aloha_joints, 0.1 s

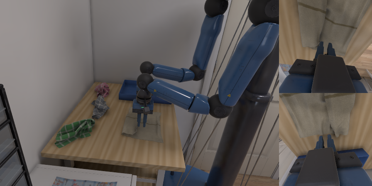R joints -17 -1 104 0 -104 -69, 415 -115 47, -1 -1 -100, 100 -7 -1, 15. L joints -21 3 101 0 -104 -74, 432 82 51, 0 -1 -100, -100 7 0, 16. Torso joints 780. Base. Camera 480 828 583, -3 -90 -44, -100 0 6
[-0.359, 0.058, 1.757, 0.008, -1.813, -1.285, 0.17, -0.299, -0.009, 1.823, -0.007, -1.820, -1.200, 0.16, 0.780, 0.000, 0.000, 0.000]

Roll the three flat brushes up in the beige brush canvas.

[-0.373, -0.017, 1.839, 0.008, -1.820, -1.264, 0.20, -0.382, -0.050, 1.865, -0.003, -1.820, -1.120, 0.20, 0.780, 0.000, 0.000, 0.000]
